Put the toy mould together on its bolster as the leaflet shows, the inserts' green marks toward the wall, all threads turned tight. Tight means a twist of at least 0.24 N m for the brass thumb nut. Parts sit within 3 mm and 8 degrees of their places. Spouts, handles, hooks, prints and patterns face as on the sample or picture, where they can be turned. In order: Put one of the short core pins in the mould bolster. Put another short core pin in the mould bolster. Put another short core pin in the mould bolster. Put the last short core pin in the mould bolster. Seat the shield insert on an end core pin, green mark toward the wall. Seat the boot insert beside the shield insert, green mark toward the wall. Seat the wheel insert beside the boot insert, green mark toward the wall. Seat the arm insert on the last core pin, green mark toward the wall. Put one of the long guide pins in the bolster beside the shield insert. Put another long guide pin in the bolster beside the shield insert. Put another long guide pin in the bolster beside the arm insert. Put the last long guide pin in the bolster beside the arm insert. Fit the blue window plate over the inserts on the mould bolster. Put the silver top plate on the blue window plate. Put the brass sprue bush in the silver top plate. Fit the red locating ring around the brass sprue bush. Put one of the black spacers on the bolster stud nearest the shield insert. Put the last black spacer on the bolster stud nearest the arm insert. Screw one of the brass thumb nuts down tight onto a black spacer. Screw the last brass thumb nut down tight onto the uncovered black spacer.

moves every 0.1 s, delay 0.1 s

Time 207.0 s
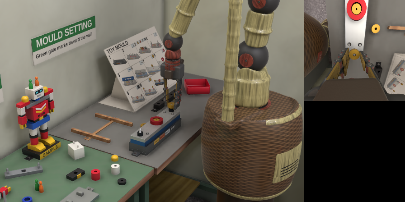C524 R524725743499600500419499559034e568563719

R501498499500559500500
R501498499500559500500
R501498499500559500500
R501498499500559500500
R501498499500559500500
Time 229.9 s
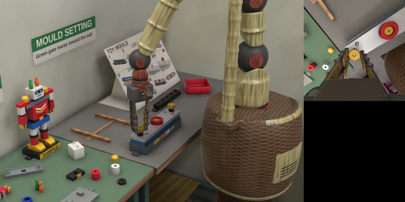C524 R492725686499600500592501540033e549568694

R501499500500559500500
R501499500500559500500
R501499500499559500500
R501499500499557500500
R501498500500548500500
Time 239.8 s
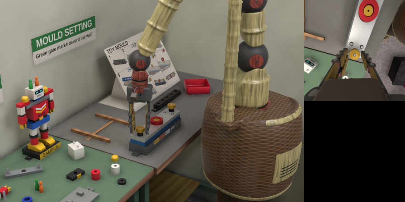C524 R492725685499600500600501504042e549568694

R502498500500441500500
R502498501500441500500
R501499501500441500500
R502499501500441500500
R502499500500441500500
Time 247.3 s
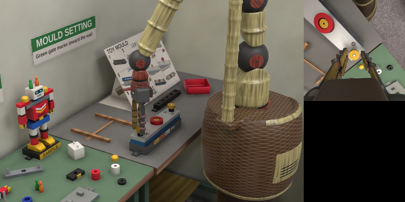C524 R492725686499600500533500406044e549568694

R501476500500500500540
R502467500500500500540
R501458500500500500536
R501452500
R501451500
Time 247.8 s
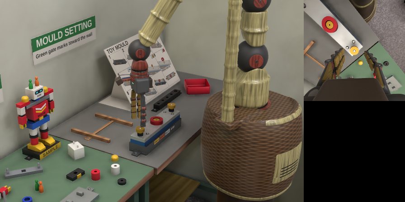C524 R491713686499600500533500406071e558562696

R502455500
R501465500
R501475499
R501487500
hold
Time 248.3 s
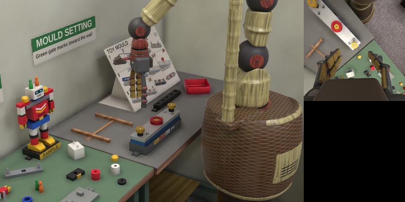C524 R492693686499600500533500406090e571555698

hold
hold
hold
hold
hold
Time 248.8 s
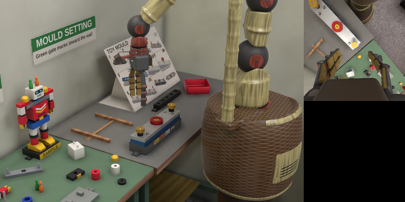C524 R491693686500600500533500406090e571555698

hold
hold
hold
hold
hold
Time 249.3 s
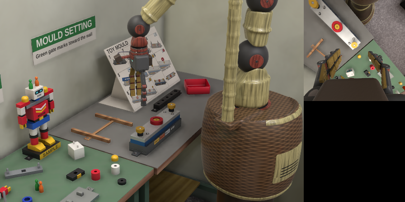C524 R491693686500600500533500406090e571555698

done
